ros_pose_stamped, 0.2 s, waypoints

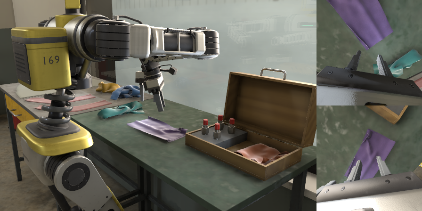R 376 0 869, 17 -16 -97, -73 -68 -2, 44. L 429 158 858, -8 -5 -100, -65 76 1, 47. Base. Camera -343 -896 1207, 59 76 -28, 78 -62 -1
right_pose: {position: {x: 0.3757, y: -0.0003, z: 0.8685}, orientation: {x: 0.911, y: -0.397, z: 0.109, w: 0.038}}
right_gripper: {position: 0.0440}
left_pose: {position: {x: 0.4292, y: 0.1581, z: 0.8577}, orientation: {x: 0.344, y: -0.938, z: 0.009, w: 0.044}}
left_gripper: {position: 0.0473}
base: {forward: 0.0000, left: 0.0000, turn_left: 0.000}

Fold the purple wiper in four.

right_pose: {position: {x: 0.3676, y: 0.0172, z: 0.8654}, orientation: {x: 0.934, y: -0.331, z: 0.131, w: 0.039}}
right_gripper: {position: 0.0470}
left_pose: {position: {x: 0.4287, y: 0.1561, z: 0.8537}, orientation: {x: 0.286, y: -0.956, z: 0.011, w: 0.059}}
left_gripper: {position: 0.0433}
base: {forward: -0.0001, left: 0.0000, turn_left: 0.000}
